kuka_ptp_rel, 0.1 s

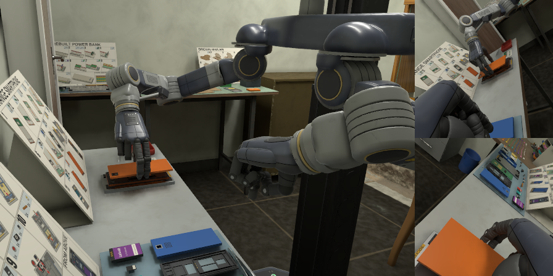R joints 32 70 -74 86 93 -76 -43, 474 -35 51, 0 0 -100, -1 100 0, 72, tips 16 4 124, 24 91 125, 6 91 125, -10 43 55, -22 41 51. L joints 97 71 -72 96 127 -90 -67, 356 332 134, 12 -32 -94, -32 88 -34, 0, tips 21 -44 81, 17 -48 125, 6 -44 75, -10 -40 66, -22 -39 60. Torso joints 469. Base. Camera 611 757 380, -36 -88 -30, -93 36 3

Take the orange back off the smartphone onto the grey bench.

R: PTP_REL {A1 -3.12, A2 0.41, A3 -0.40, A4 -0.63, A5 -1.38, A6 1.19, A7 2.32}
R: GRIP(57.7)
L: PTP_REL {A1 0.07, A2 -0.21, A3 -0.19, A4 -0.01, A5 -0.19, A6 0.04, A7 -0.19}
SET_torso({t1 1.7})
